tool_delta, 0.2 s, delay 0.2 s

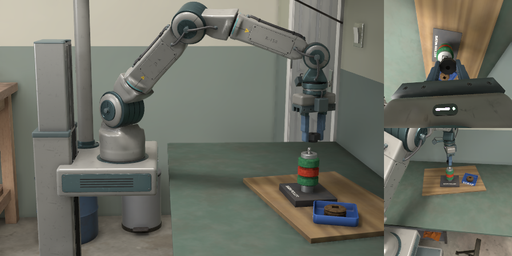R 337 357 1516, 1 100 0, 93 -1 37, 38. Base. Camera 549, 0 22 98, 100 0 0

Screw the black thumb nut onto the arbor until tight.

R500491504500500496490
